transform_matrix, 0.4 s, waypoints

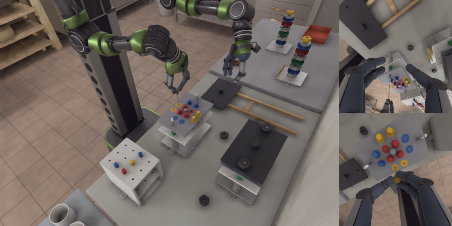R 526 -90 246, -1 -4 -100, -35 -94 4, 2, tips 0 -10 144, 12 10 146, -12 9 146. L 666 85 254, -9 -20 -98, 81 -58 4, 43, tips 0 31 145, 12 -29 147, -12 -29 146. Base. Camera 952 -577 800, -49 48 -73, 77 64 -9
right matrix: 0.938 -0.345 -0.005 0.526 -0.345 -0.937 -0.043 -0.090 0.010 0.043 -0.999 0.246; gripper: 0.002; thumb: 0.000 -0.010 0.144; index: 0.012 0.010 0.146; middle: -0.012 0.009 0.146
left matrix: 0.579 0.811 -0.090 0.666 0.787 -0.584 -0.198 0.085 -0.213 0.044 -0.976 0.254; gripper: 0.043; thumb: 0.000 0.031 0.145; index: 0.012 -0.029 0.147; middle: -0.012 -0.029 0.146
base: 0.000 0.000 0.000

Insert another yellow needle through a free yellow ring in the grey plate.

right matrix: 0.941 -0.337 -0.010 0.526 -0.337 -0.940 -0.051 -0.090 0.008 0.051 -0.999 0.184; gripper: 0.000; thumb: 0.000 -0.004 0.142; index: 0.012 0.003 0.143; middle: -0.012 0.006 0.144
left matrix: 0.579 0.811 -0.090 0.667 0.787 -0.584 -0.198 0.085 -0.213 0.044 -0.976 0.254; gripper: 0.044; index: 0.012 -0.030 0.147
